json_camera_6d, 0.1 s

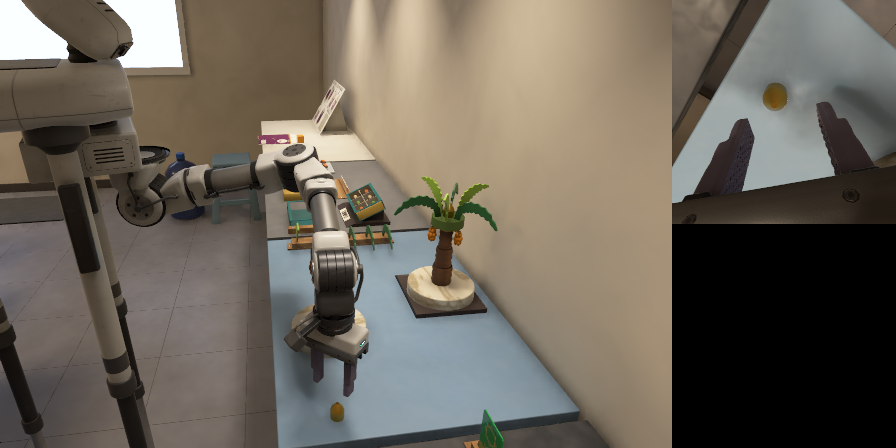R -5 278 828, -1 92 40, -84 -22 49, 53. Base. Camera 674, 0 -91 -41
{"arm": {"position": [-0.005, 0.278, 0.828], "rotation": [-0.539, 0.333, -0.774, -0.842, -0.223, 0.490], "gripper": 0.053}, "base": [0.000, 0.000, 0.000]}

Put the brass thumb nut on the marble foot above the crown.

{"arm": {"position": [0.003, 0.294, 0.826], "rotation": [-0.531, 0.344, -0.774, -0.847, -0.214, 0.487], "gripper": 0.053}, "base": [0.000, 0.000, 0.000]}
